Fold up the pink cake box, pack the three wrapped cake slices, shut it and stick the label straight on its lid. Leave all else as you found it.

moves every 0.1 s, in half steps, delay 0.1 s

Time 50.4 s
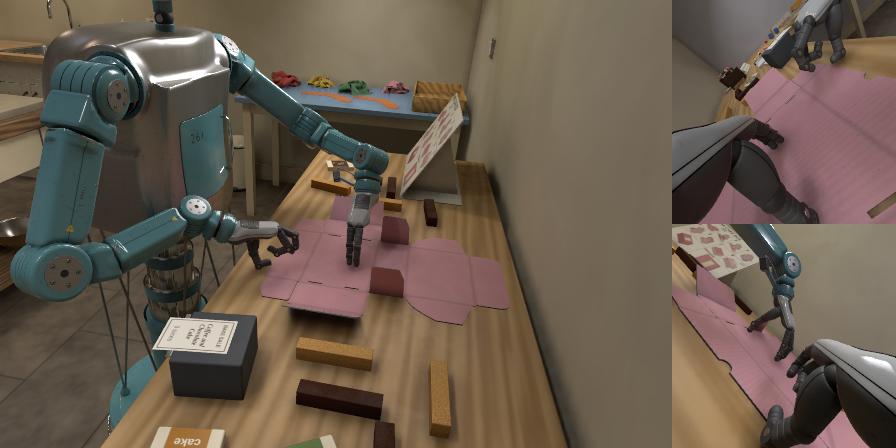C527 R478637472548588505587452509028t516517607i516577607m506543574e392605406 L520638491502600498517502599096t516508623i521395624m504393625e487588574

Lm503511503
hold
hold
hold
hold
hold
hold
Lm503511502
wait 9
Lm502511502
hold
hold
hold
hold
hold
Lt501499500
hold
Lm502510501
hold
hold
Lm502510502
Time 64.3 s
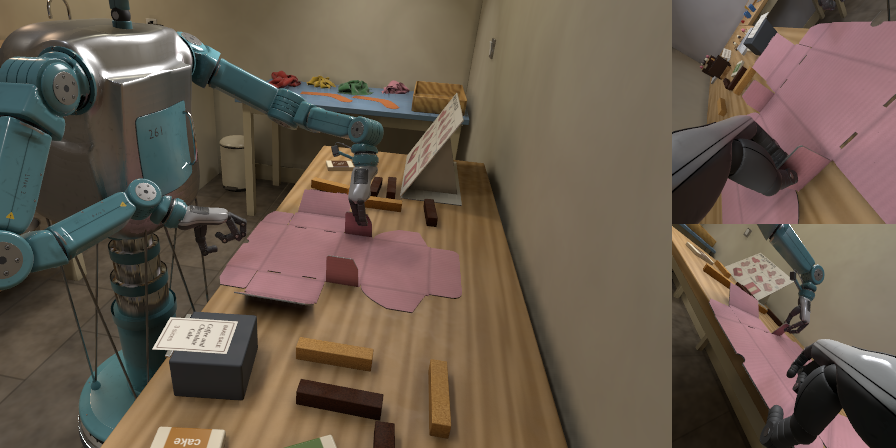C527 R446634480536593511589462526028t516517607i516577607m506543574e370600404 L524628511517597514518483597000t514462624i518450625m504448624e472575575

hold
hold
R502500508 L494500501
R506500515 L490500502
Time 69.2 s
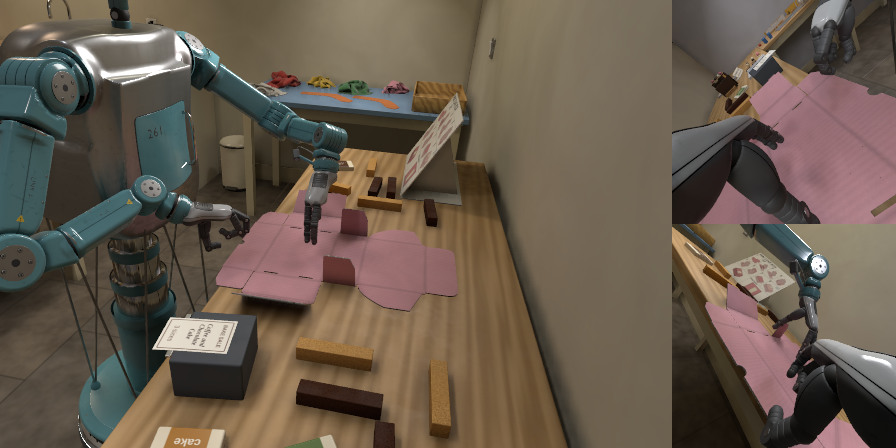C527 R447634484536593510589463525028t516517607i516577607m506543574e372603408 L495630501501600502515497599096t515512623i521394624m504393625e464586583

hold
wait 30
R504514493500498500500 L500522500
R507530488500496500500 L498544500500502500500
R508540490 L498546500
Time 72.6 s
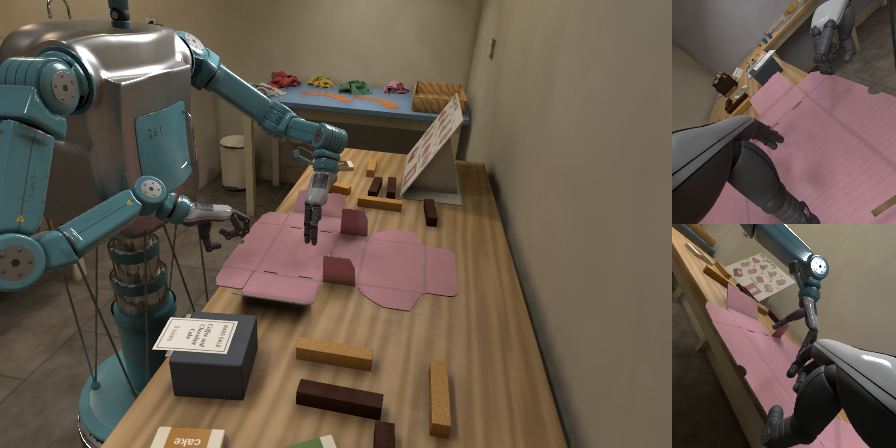C527 R448636483536593511589463526028t516517607i516577607m506543574e372602407 L495633501500600502515498599096t515512623i521394624m504393625e463588582

R505540495500498500500 L500536500
R509534496 L500526502
R516524496 L499518502
R523512494
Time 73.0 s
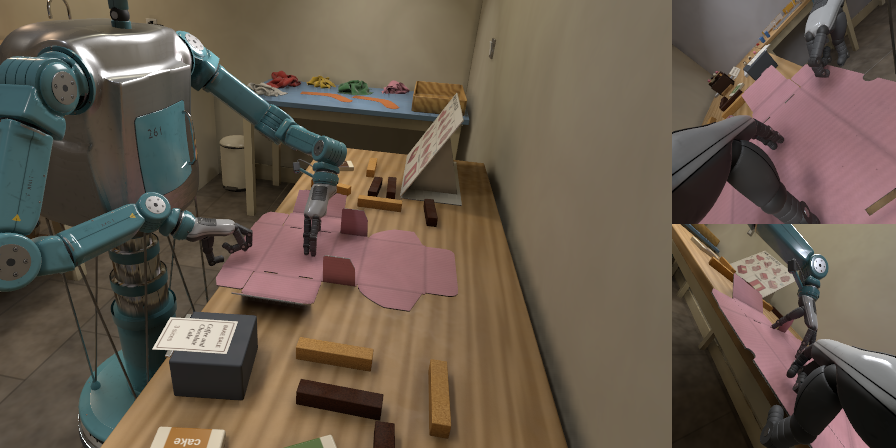C527 R450644481536593511589463527028t516517607i516577607m506543574e371603408 L495638500501600501515499599096t515512623i521394624m504394625e461589582

R526502496
R518488498
R508476498e516494490
R507464496500504502500 Lm500499501
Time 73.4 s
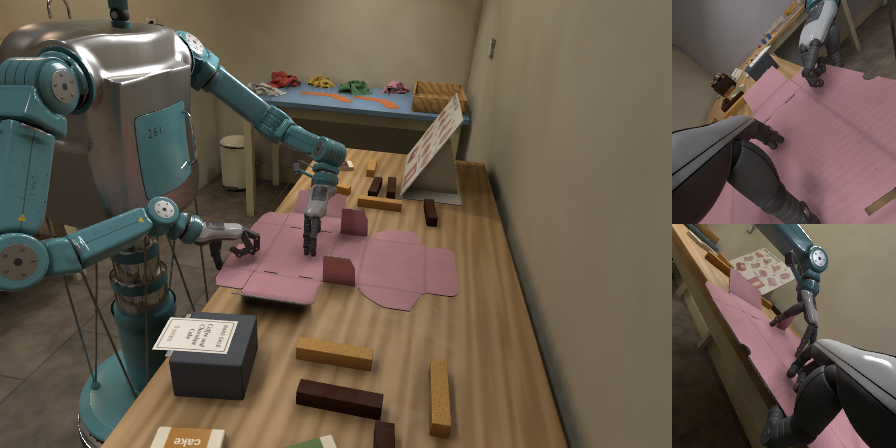C527 R453643481536593511589463527029t516517607i516577607m506543574e375602407 L495638500501600499515500599096t515512623i521394624m504394624e461590582

R513456495499508504500
R525450492498514509500t499501499 L499514502m500499502
R537446489497520513500
R552452486495522515500t499502498
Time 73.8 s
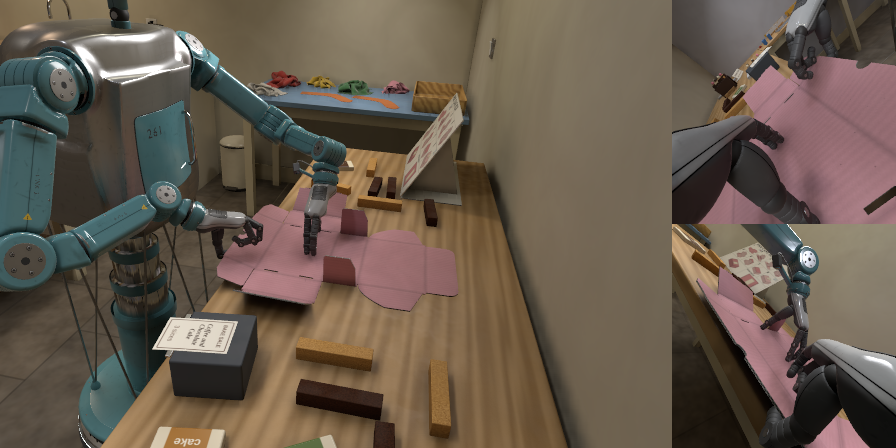C527 R456634479532594508592467521030t517516607i516577607m506543574e381604409 L495638500501600499515501599096t515512623i521394624m504394625e461590583

R562460485497520515500 Lt501500500
R562474485497518515500t499503498
R553484488499514513500e557498522
R531492493499508506500t499502499e535496510 Lm501500501
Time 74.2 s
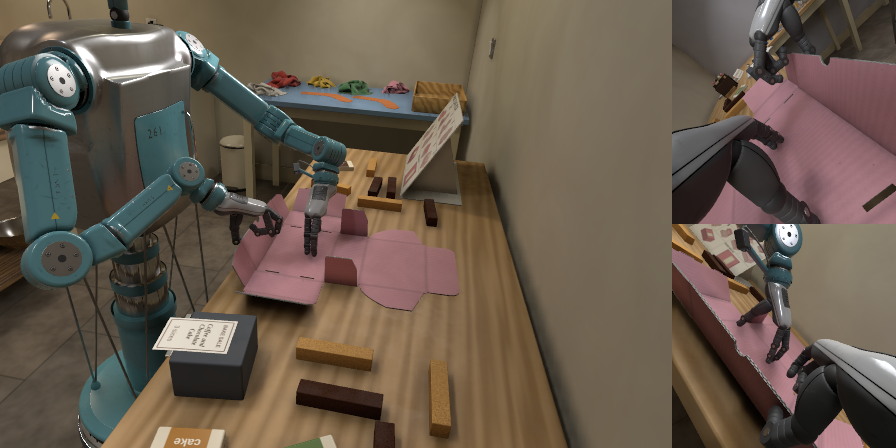C527 R467628476522597502597477508028t516517606i516577607m506543574e394605415 L495638500501600499515501599096t515512623i521394624m503393625e461590583

R514496497
Lm502501501
hold
Rt499501499
R503500497 Lm502502501
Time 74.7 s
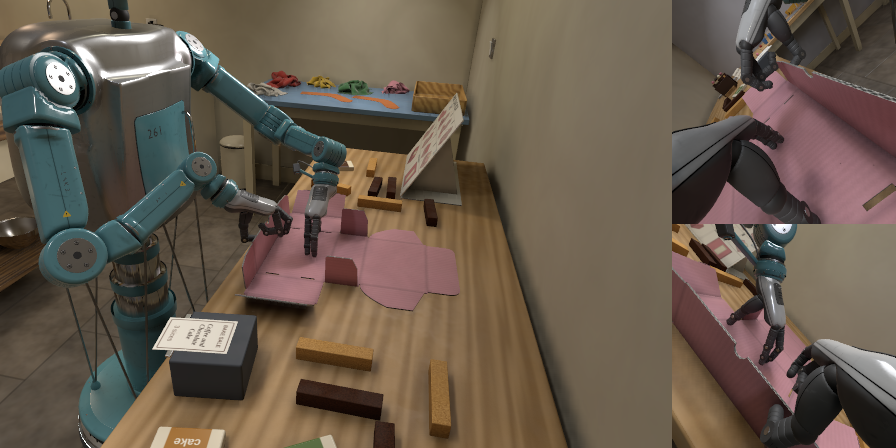C527 R470627476521598502598479506028t516517606i516577607m506543574e396605415 L495638500501600499515501599096t516512623i521394624m504392625e461590583

hold
hold
Lm503502501
Rt499500499
Lm503503501
hold
hold
hold
hold
Lm503504502
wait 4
Lm503504501
hold
Rt498500499
Lm503505501
hold
Lm503505502
hold
hold
Rt499500499
hold
hold
R524504490500502500500t500500499
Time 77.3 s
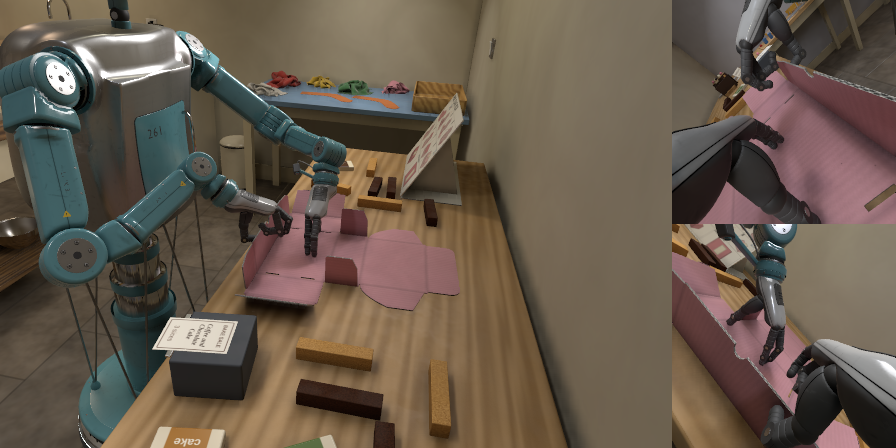C527 R470627476521598502598479506028t515517607i516577607m506543574e396605415 L495638500501600499514501599096t516512623i521394624m504393625e461590582

R545508483500504500500 Lm502506501
R555516481499508502500
R554522483499510504500
R540522488499508502500 Lm502506502
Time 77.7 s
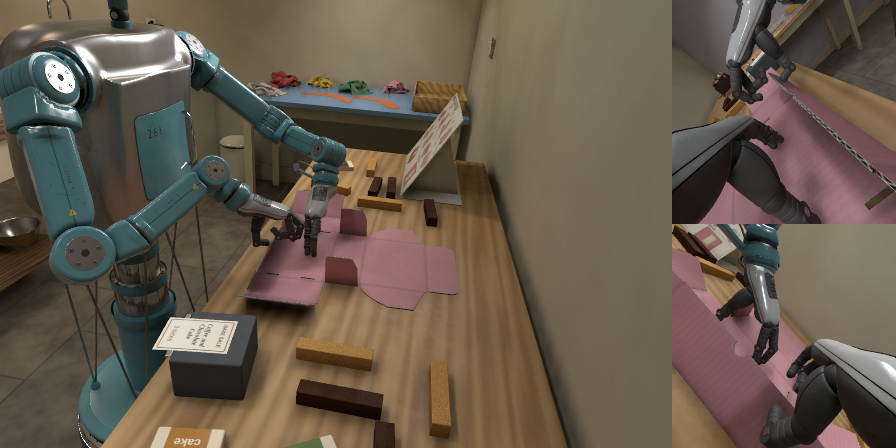C527 R479629473519598500598481501028t517517607i516577607m506543574e400604417 L495638500501600499515501599096t516512623i521394624m504393625e461590582

R527520492500506500500
R517520494500506500500
R513520495500506500500
R513524493
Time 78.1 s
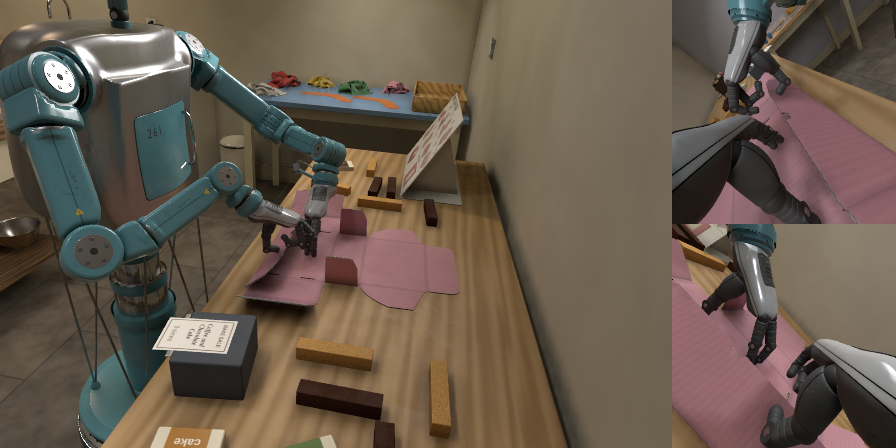C527 R483632472519598500598481497028t516517606i516577607m506543574e402605419 L495638500501600499515500599096t516512623i521394624m504393625e461590582

R513526493500504500500 Lm503507502
R513526493t499500500
hold
hold
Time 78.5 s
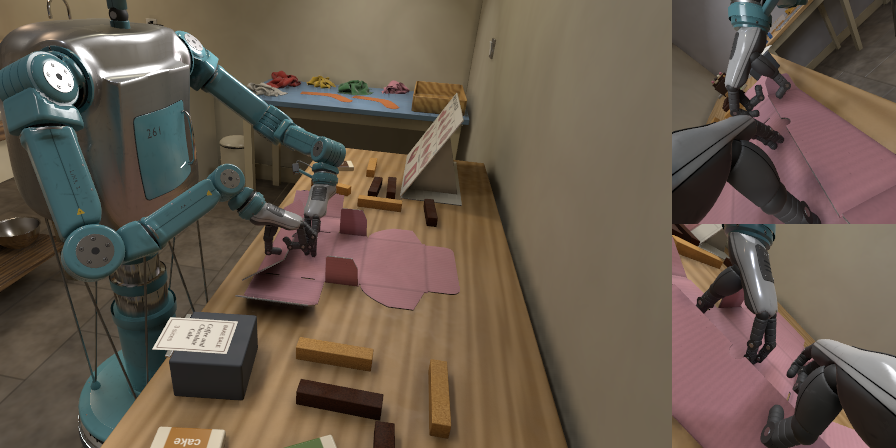C527 R484633472519598500598481495028t516517606i516577607m506543574e402605420 L495638500501600499514501599096t516512623i521394624m504393625e461590582

R507520494
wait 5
Rt501501500 Lm503507501
hold
hold
hold
hold
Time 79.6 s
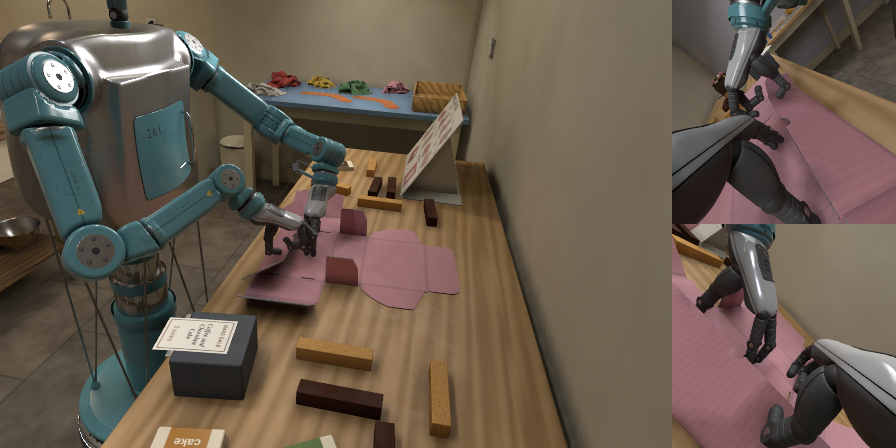C527 R484633472519598500598481495028t516517606i516577607m506543574e402605420 L495638500501600499515500599096t516512623i521394624m505395625e461590582

hold
Lm502505502
hold
hold
Rt500499500 Lm502504501
hold
Lm501504501
hold
hold
Lm501504502
hold
hold
hold
Rt500501500 Lm501503501
hold
hold
hold
hold
hold
Lm501502501
Rt500499500
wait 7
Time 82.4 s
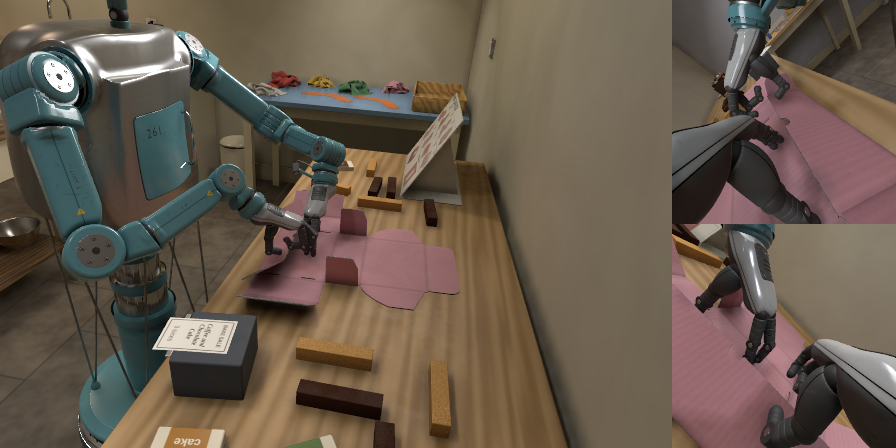C527 R484633472519598500598481495028t516517607i516577607m506543574e402605420 L495638500501600499515500599096t516512623i521394624m504394625e461590582

Lm501502501
Rt500500501
hold
hold
hold
hold
hold
Rt501500500 Lm501501501
hold
hold
Rt500501500
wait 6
Lm501501502
hold
hold
Rt501500500
Lm501501501
hold
Lm501501500
hold
Rt500499500
hold
Lm501501501
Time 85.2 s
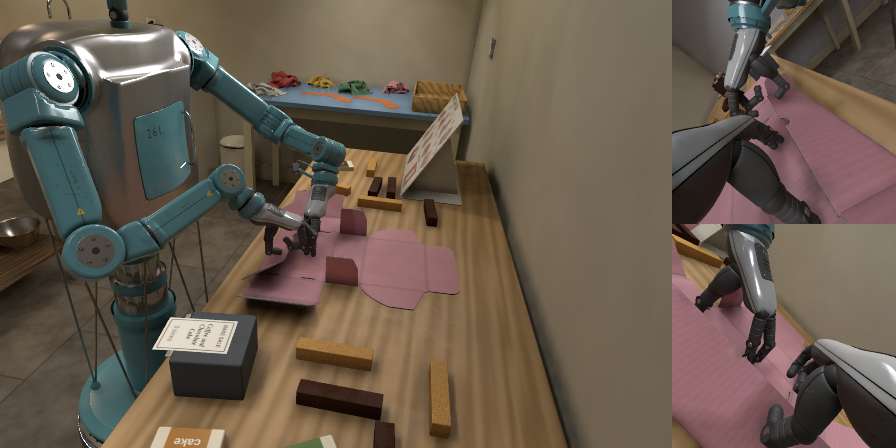C527 R484633472519598500598481495028t516517607i516577607m506543574e402605420 L495638500501600499515500599096t516512623i521394624m504394625e461590582

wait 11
Rt500500501
hold
hold
hold
hold
Rt500501500
hold
hold
R503516495498498499500 Lm501501502
R492498500500490498500
R475476506499480496500t499500500e488484466
R449458512499468496500t499499500
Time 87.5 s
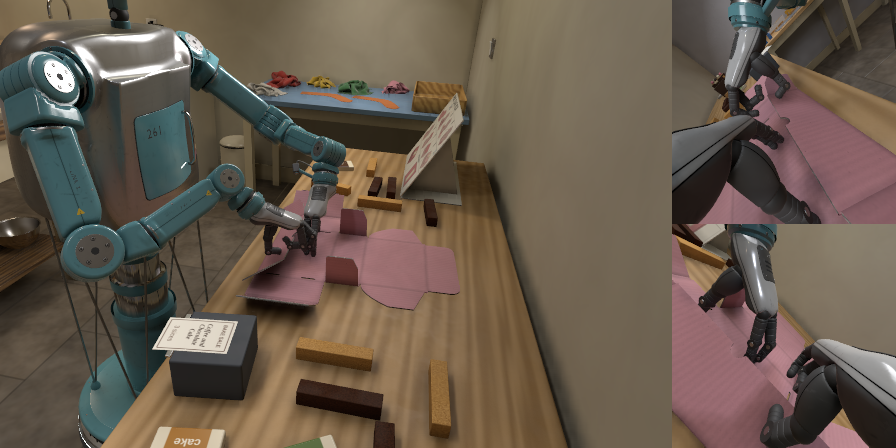C527 R482632472519598500598481500027t516518606i516577607m506543574e401604417 L495638500501600499515501599096t516512623i521394624m505394626e461590583

R435448513500458498500 L498512500m500501501
R442438499501456504500t499499500 L503502497509498502500
R458432479499460506500 L511492487509492502500
R472450461501470498500t500500501 L530488462506474501500m499500500
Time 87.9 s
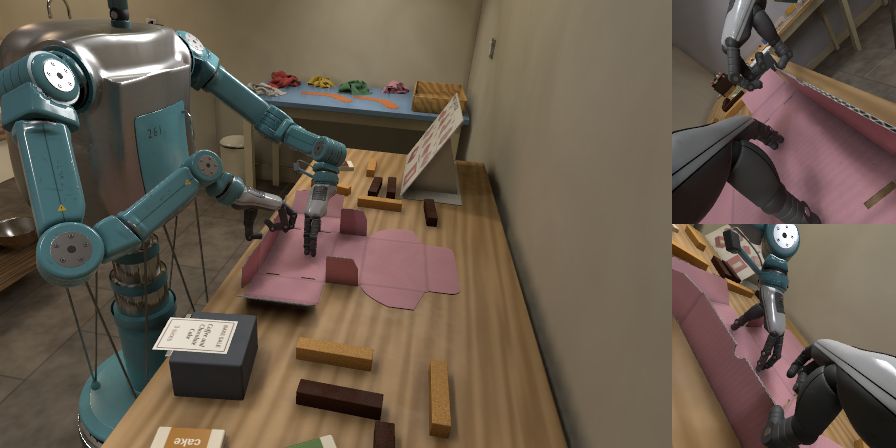C527 R470619473519598505594481528028t515517607i516577607m506543574e398595404 L495638500500600501514499599096t516512623i521394624m506394626e462589581

R483476453505480488500t501500500 L547490439502458500500
R487492456507488486500 L547492437502458500500m499499499
R492496465505492488500 L537496450500466500500
R496498482503494493500 L521498475500480498500
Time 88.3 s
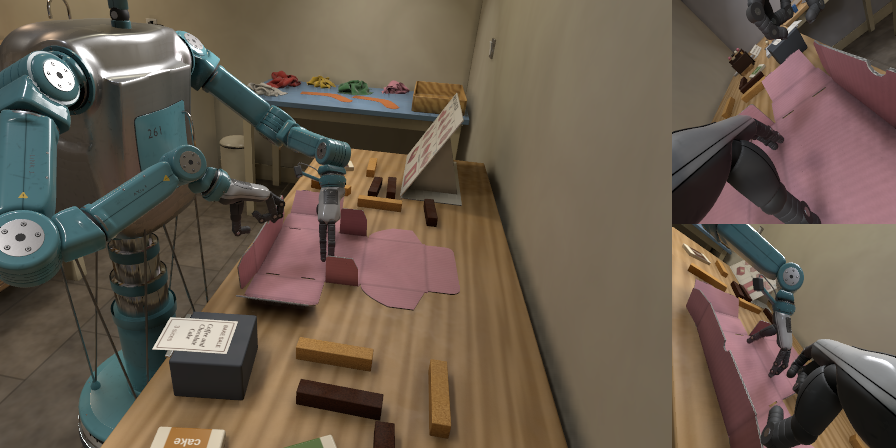C527 R467614464525596511588473540028t516517607i516577607m506543574e388586393 L504636489499600503488497599096t516512623i521394624m504394626e464587569

L506500492
hold
hold
hold
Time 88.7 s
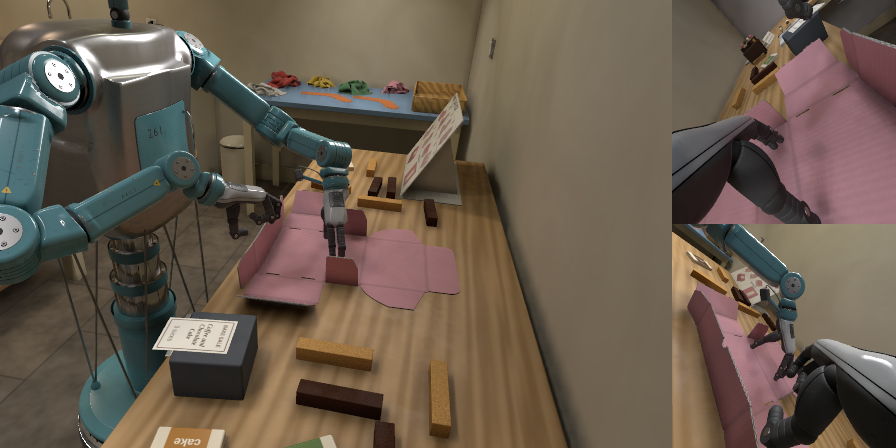C527 R467614463527596512586471541028t516517607i516577607m506543574e387585392 L506636486500600503482497598096t516512623i521394624m504394626e464587569

hold
R500502500
L502502501
hold
R500502500
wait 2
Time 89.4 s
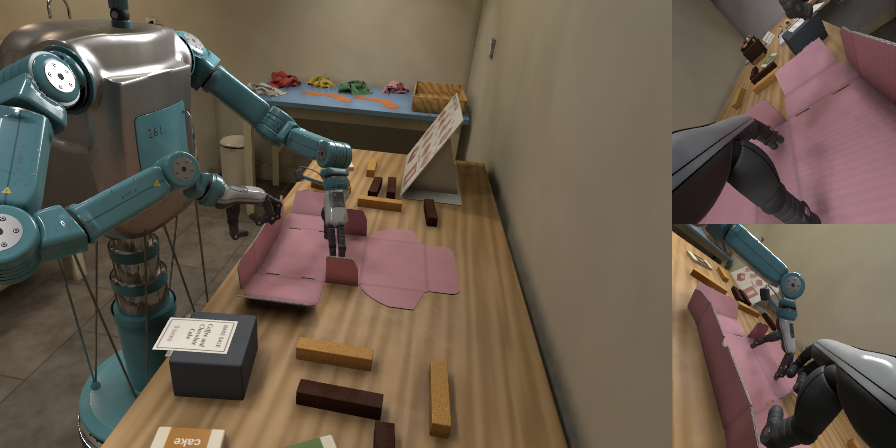C527 R467614463527596512586471541028t516517607i516577607m506543574e387585392 L506636487500600503482497598096t516512623i521394624m504394626e464587569

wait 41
Rt500499502i500502503m500500502
Rt502494510i500509512m499502516
Rt502485516i502520517m498515537
Rt498476514i503524512m498547547
Rt498479507i505515505m499559534
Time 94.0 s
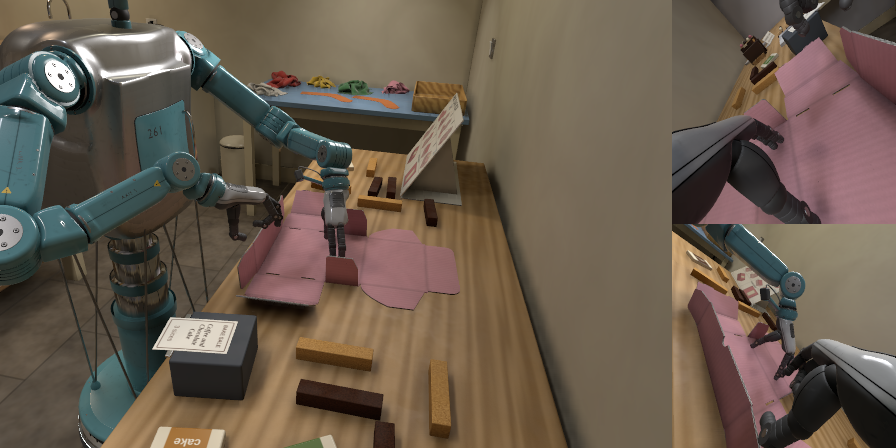C527 R467614463527596512586471541059t518503622i517597624m504557611e387585392 L506636487500600503482497598096t516512623i521394624m504394626e464587569

Rt500486501i504505501m500542515
Rt500495500i502503500m500523501
Rt499497500m500510500
hold
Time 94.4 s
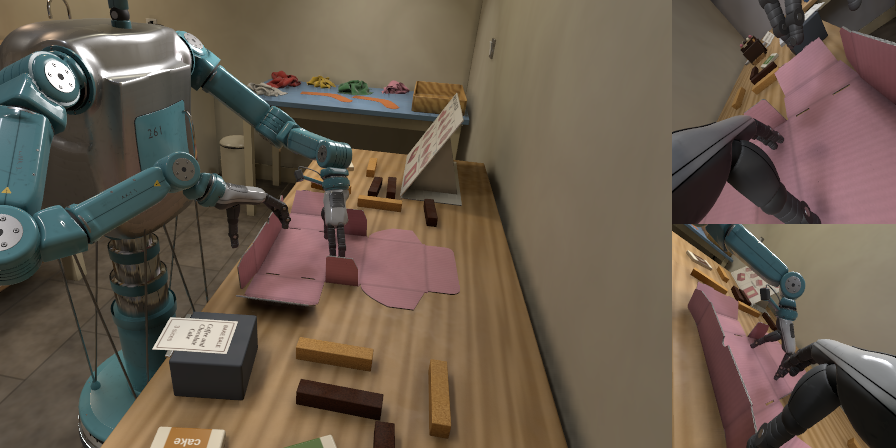C527 R467614463527596512586471541096t516489623i521605624m504603625e387585392 L506636487500600503482497598096t516512623i521394624m504394626e464587569

Ri500501500
hold
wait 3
R496526493503498495500 L500510500
R494552485504498493500 L498520500500498500500
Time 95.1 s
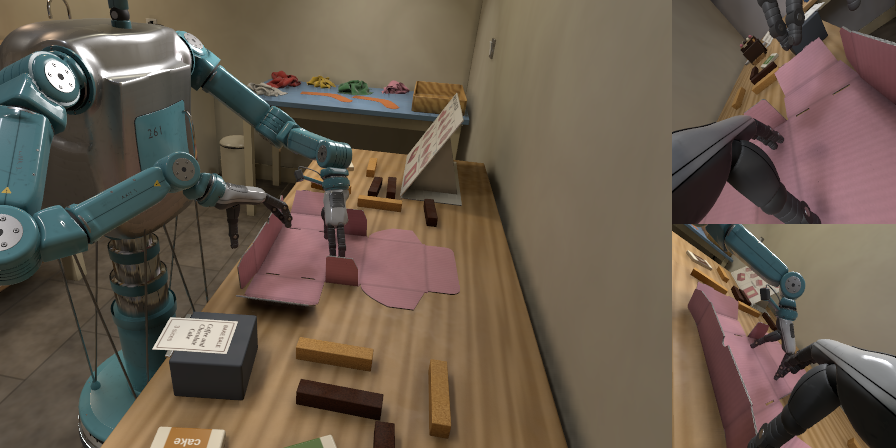C527 R467614463527595513586470541096t515488623i521606624m504606626e385585392 L506636487500600502482498598096t516512623i521394624m504394626e464587569

R500564482504498493500 L498522499
R510562483504496493500 L498520500500498500500
R528552489503488495500 L499520502
R541534499500480498500 L499518502505500503500m500498500
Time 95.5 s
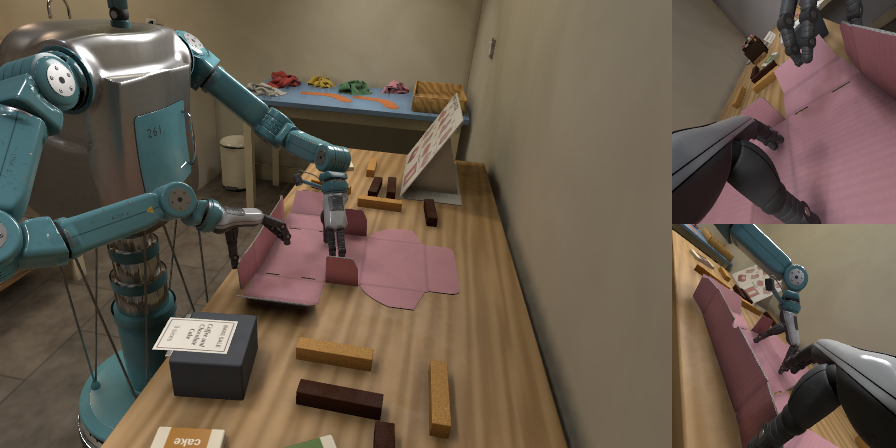C527 R468628460531593517583465543096t515488623i521606624m504606626e381586392 L506638486501600500480500598096t516512623i521394624m504395625e463589569

R537512510498468500500 Lm500498500
R526496516499458502500
R521488518499454504500 Lm499497501
R519488520497454505500 L499516502m499496501
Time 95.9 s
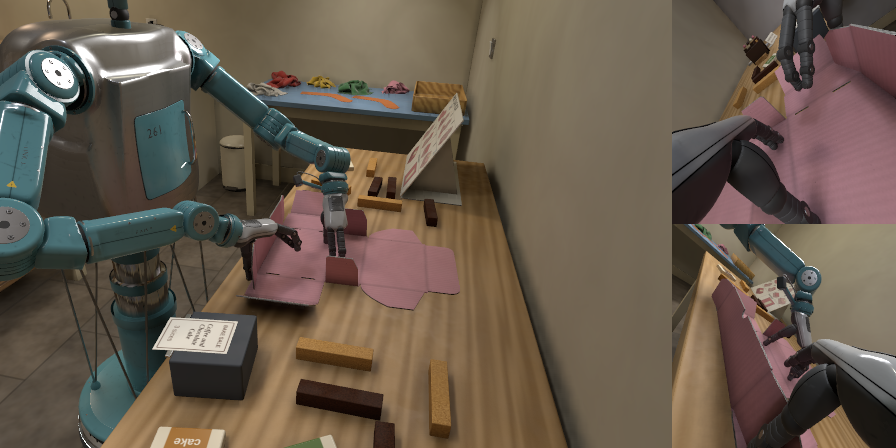C527 R474630463526594523570465563096t515487623i521606624m504606626e395576388 L506638486501600500481500598096t516512623i521394624m505395624e463589569

R517490527493452506500e574460507
R514490534491450506500e565490522
R507490548488446509500 Lm499495501e505494497
R506490560485444514500t500502501
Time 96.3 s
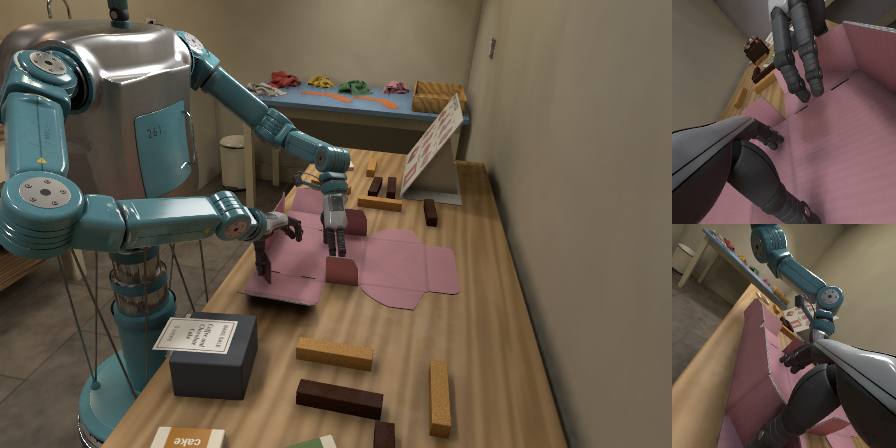C527 R477628469514596525545472585096t515487623i521606624m504606626e410572392 L506638486501600500481501598096t516512623i521394624m504396625e463589569

R505496571484454520500 Lm499494501
R503502575486468526500t500503501
R494512571491488525500 Lm499494501
R486520563496506519500 Lm499493500
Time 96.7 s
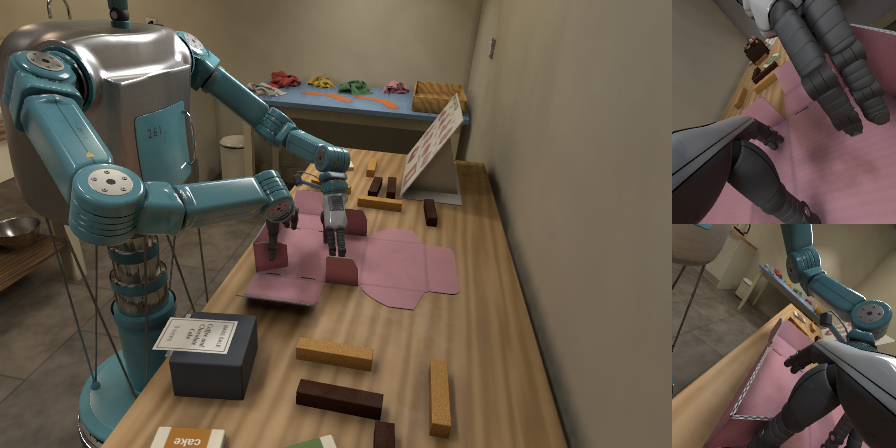C527 R476627483493598516521486597096t515488623i521606624m504606626e427572406 L506638486501600499481501598096t516512623i521394624m504395625e464588570

R474522547499514513500 Lm499493500
R471518534499514504500e498500500
R479512517500510500500e497498495
R495504503 Lm499492500
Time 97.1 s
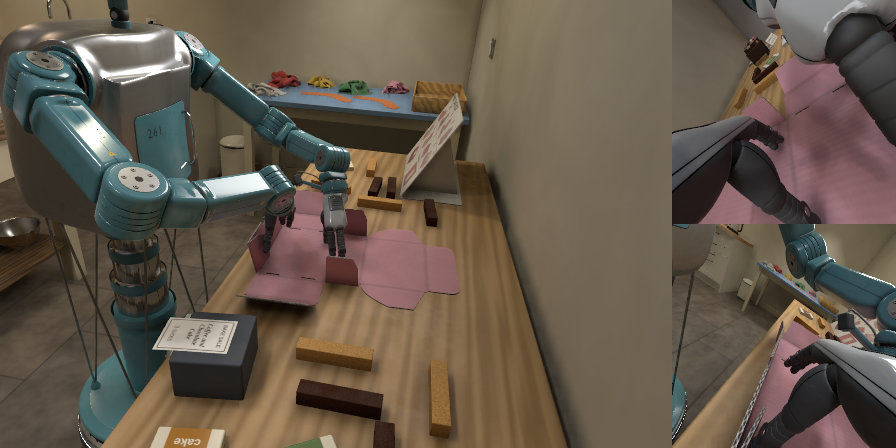C527 R471631492487598515530489595096t513488623i521606624m504606626e428573407 L506638486501600499481501598096t516512623i521394624m504395626e464588570

R514492482501494496500
R534480461502486489500t503502501 Lm499492499
R534474434500496484500t503501500
R523474416497510480500t502500500 L499516502
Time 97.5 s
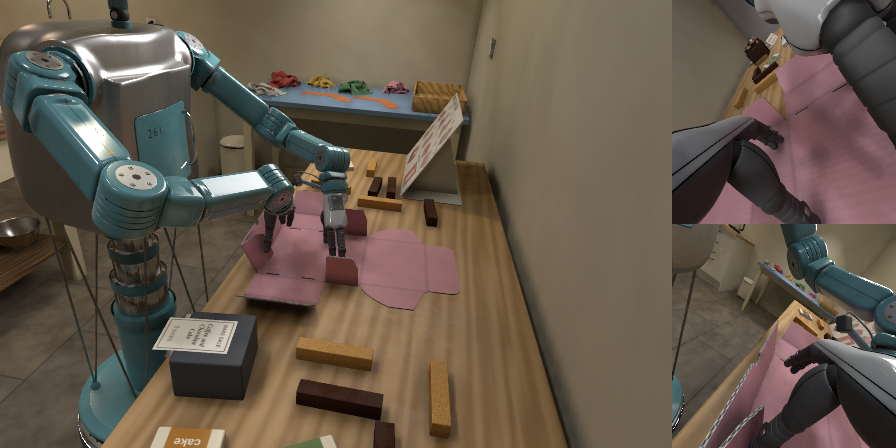C527 R475628488492598515525487596096t515489623i521606624m504606626e426571404 L506638486501600499481501598096t516512623i521394624m504393626e464588570

R512472419496516482500t500499500 L496498517507506503500
R507468435495516489500t499498500 L495476538507514503500m499497500
R508464457495508495500e483468473 L495448559505520503500m500502500
R512464474494498499500 L492428572502524501500m501505500
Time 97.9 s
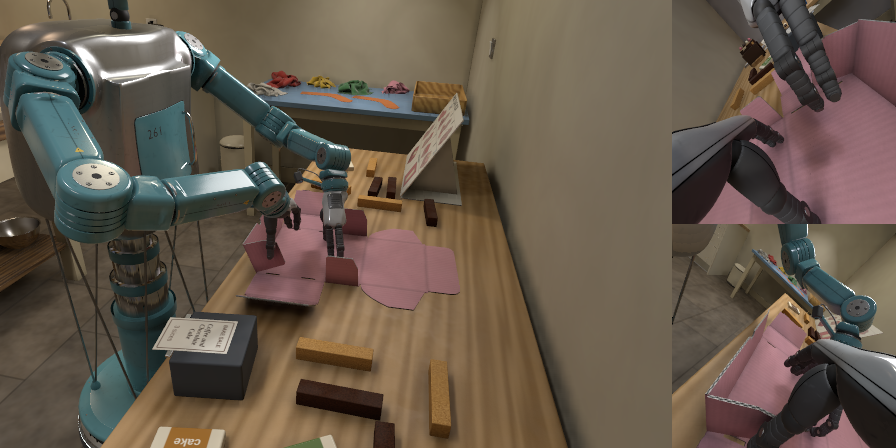C527 R478622472504599512533487593096t516488623i521606624m504606626e418566395 L505635492500600502487499599096t516512623i521394624m503387625e465586576

R524470490492492502500 L478424581498518500500m501506500
R537476501491488504500 L465422586490508500500
R546482514489486505500 L449430588486498501500
R548490521490490502500 L438440585485488499500
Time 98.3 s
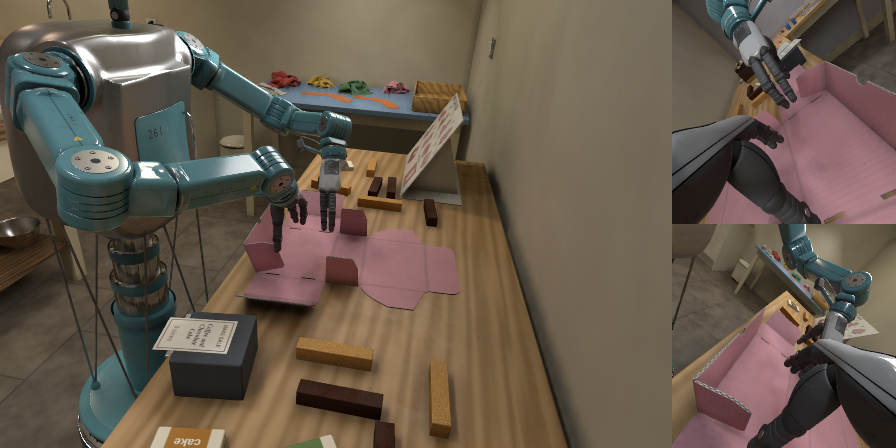C527 R484616470502600507527493596096t515488623i521606624m504606626e426562399 L500619509501600497497503600096t516512623i521394624m504393625e462583596

R550508529492502502500 L426464569485466497500
R552524537492512502500 L412488552483444496500
R551532543492518502500 L403502542483432496500
R552534547494520501500 L406506537480432494500
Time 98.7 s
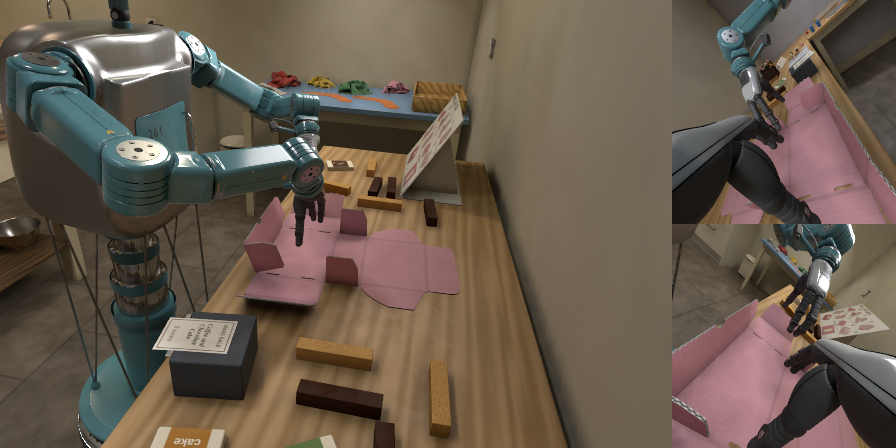C527 R495618476500600501530500595096t515488623i521606624m504606626e435563411 L483613522507599487468515593096t516512623i521394624m504393625e444583619

R548548548496522499500e533510560 L435520528479442491500
R540560548496520499500 L466536520481454488500
R531560542498518499500 L489544515485468489500
R523552536500514500500 L500540510487478491500
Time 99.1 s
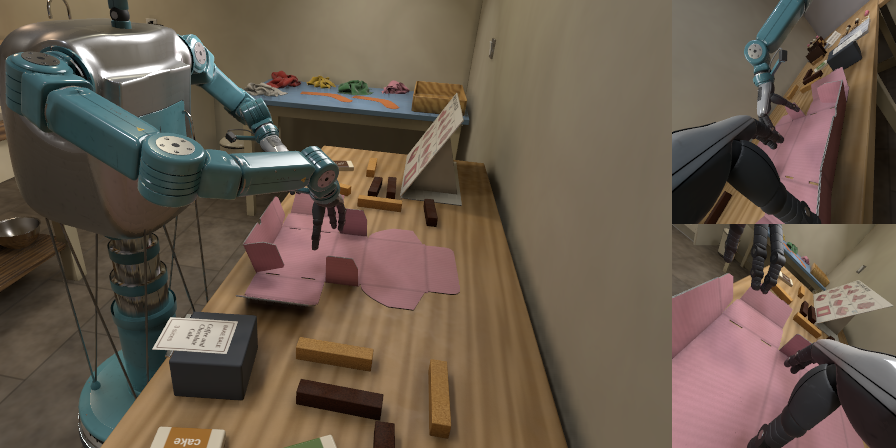C527 R504629487498600497543503590096t515488623i521606624m504606626e441567424 L472618527520595477436530571096t516512623i521394624m504393625e424590625

R511532520 L503526505494488493500
R504510507
hold
L502500500500500500500
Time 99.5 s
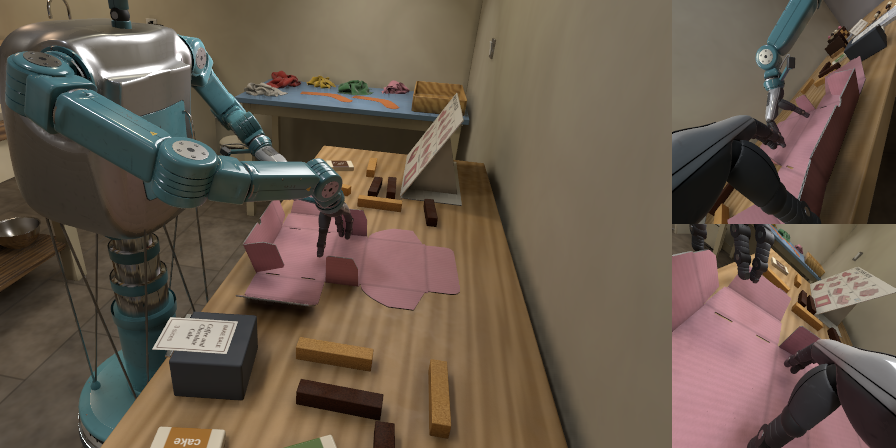C527 R506634490498600498548503588096t515488623i521606624m504606626e442569428 L472622528526593475433536565096t516512623i521394624m504393625e419592625

hold
L500500500
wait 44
R500516500 L508520498
R498530500 L516538498
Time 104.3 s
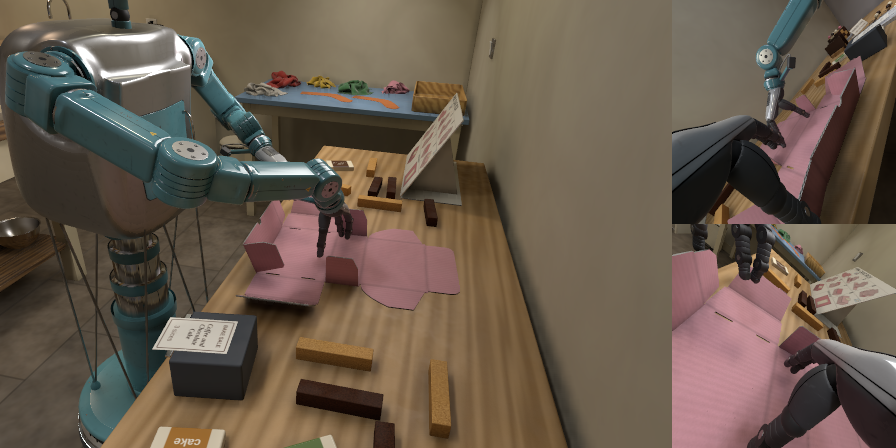C527 R506634490499600498548503588096t515488623i521606624m504606626e442569428 L473622528526593475433536565096t516512623i521394624m504393625e419592624

R498532500500502500500 L528542497
R500522500 L538532495500504500500
L542516486500518500500
L540502478500536500500t499500500
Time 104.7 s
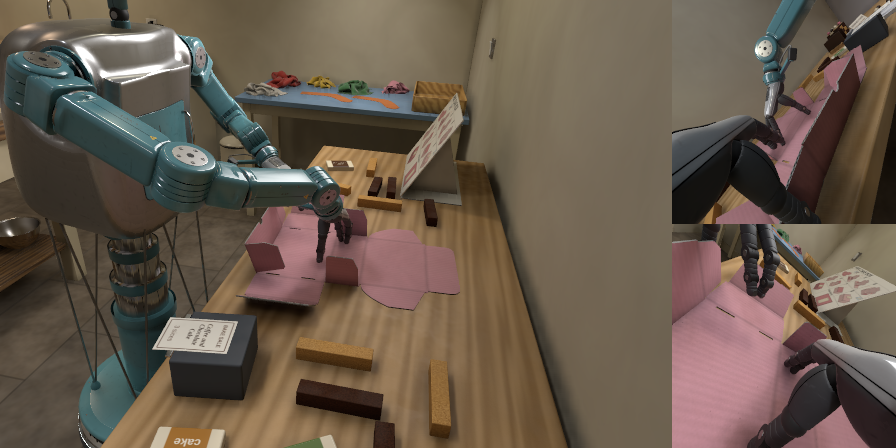C527 R506638491500600499548501588096t515488623i521606624m504605625e441572429 L479630527525593475434536567096t516512623i521394624m504393625e424593622

Rm499502500 L530492472502550501500
Rm499503501 L519488469505558503500
L512486462507562504500m500500501
L506488457512562505500t500498501
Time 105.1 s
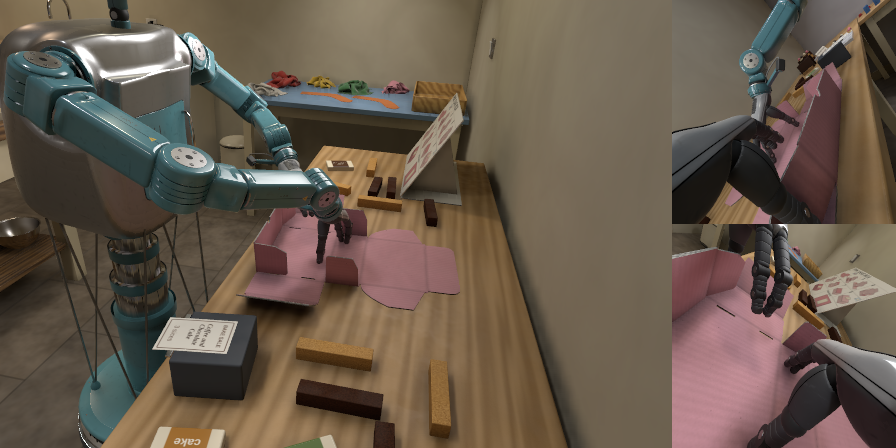C527 R506638491500600500548500588096t516488623i521606624m505605625e441572428 L483629521514594470463533587096t515514622i521394624m504393625e445579621

Rm499504501 L498488449516560506500t500497501
L488490439521558509500
Rm498504501 L482496432520548516500t500497501
Rm498505500 L479502431517530521500t500497500
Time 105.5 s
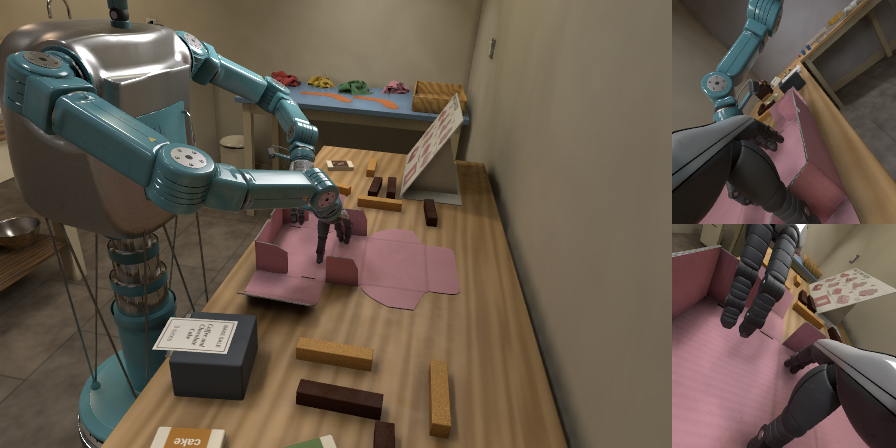C527 R506638491501600500548500588096t516488623i521606624m505605625e441572428 L482627510498598480501520598096t515513623i521394624m504393626e461575606

L475510436513512520500
L469516446508496517500
Rm498505500 L464520461505488511500t500498500
L463520476503486505500t500497501
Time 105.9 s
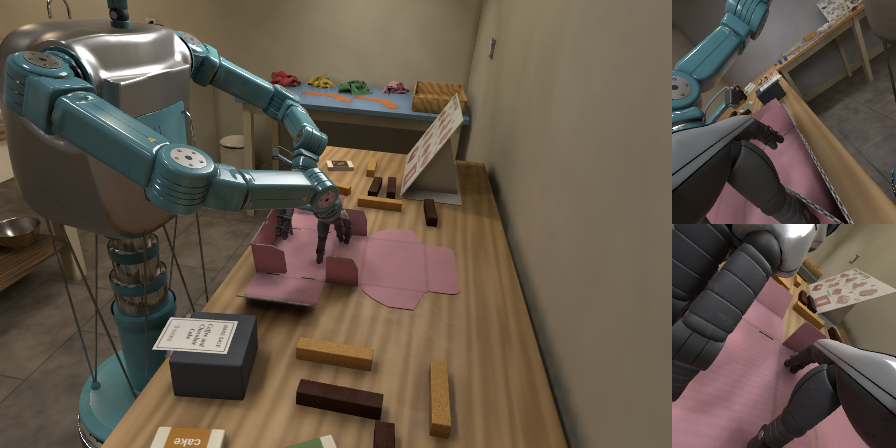C527 R506638490500600500548500588096t516488623i521606624m505605625e441572428 L475629497484598489505512599096t515511622i521394624m504393626e466578594

R500516500495500503500m498506500 L472514488502490501500t501497501
L486506495500494500500t502496501
L510496506498502499500
L535484518497512495500t504497501
